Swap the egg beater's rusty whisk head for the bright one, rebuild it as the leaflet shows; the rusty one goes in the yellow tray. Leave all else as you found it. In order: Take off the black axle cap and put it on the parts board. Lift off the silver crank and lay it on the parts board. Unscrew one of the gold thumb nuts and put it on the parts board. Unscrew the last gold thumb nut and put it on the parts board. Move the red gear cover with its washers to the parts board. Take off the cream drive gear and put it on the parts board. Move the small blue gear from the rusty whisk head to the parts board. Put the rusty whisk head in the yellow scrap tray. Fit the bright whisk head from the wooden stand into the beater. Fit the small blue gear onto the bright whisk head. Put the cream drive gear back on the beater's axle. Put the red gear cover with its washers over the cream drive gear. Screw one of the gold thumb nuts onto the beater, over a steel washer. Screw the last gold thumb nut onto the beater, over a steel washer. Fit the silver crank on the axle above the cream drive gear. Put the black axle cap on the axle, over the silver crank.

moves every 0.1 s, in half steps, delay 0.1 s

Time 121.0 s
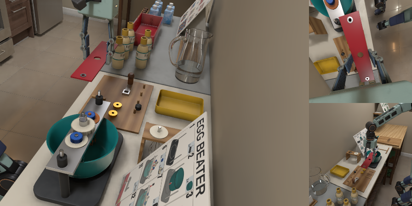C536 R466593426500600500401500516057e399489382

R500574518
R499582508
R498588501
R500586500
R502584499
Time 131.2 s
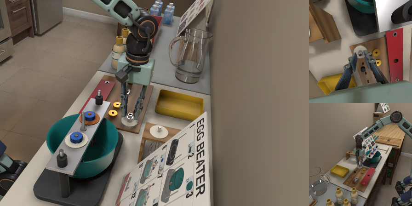C536 R496626405500600500401500516028e426512375

R498432501
R500412500
R500402500e472470495
R497402497
R494406492
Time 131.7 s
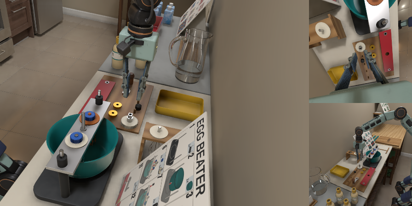C536 R496603405500600500401500516028e418504374

R484418477500500500514
R467442454
R452464436
R443478425
R441484419
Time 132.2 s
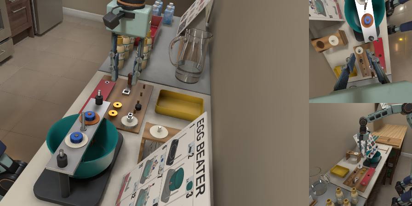C536 R486588392501600500401501516042e404493370

R440484418
R442490421
R448500431
R462510448
R480518473
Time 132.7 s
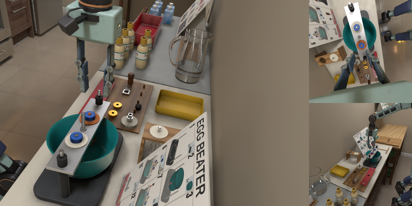C536 R473587374501600500401501516042e391486366

R494518489
R499512498
hold
hold
hold
R500512500
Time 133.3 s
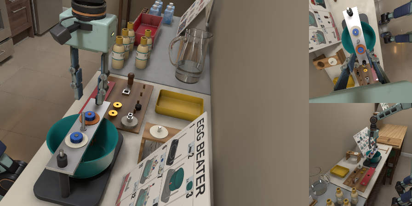C536 R471589372501600500401500516042e390486366

R500528500
R500548500
R498558501
R498550501
R500534500
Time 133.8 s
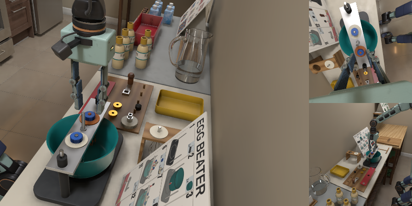C536 R471600372500600500401500516042e394488364

R500516500500500500500
R500504500
hold
R500500500500500500460
R500500500500500500460
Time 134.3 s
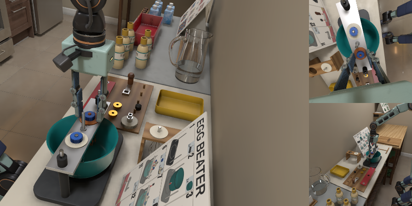C536 R471603372500600500401500516042e395489363

R500500500500500500460
hold
hold
hold
hold
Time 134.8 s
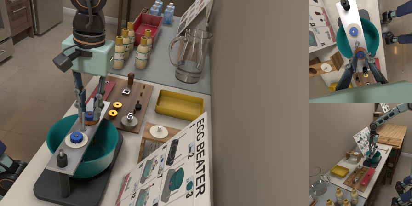C536 R471603372500600500401500516024e395489363

hold
R500484500
R500466500
R501440504
R504428515
R510440541
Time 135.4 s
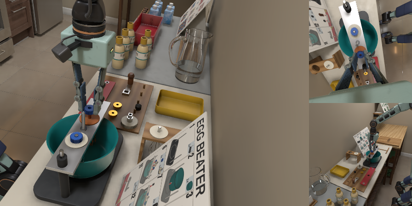C536 R471594373501600500401501516024e391486366

R516470570
R524494592
R527510602
R527526608
R526538600
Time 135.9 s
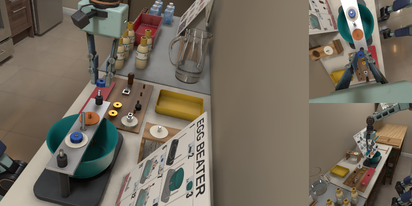C536 R477589394499600499401500516024e399489372

R525552596
R523566587e558538522
R521576579
R518582576
R520582574
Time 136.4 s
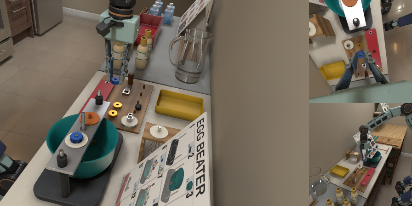C536 R482604416499600500401499516024e412498378

R519582570
R514584558
R512580542500500497500
R507564521
R502546506
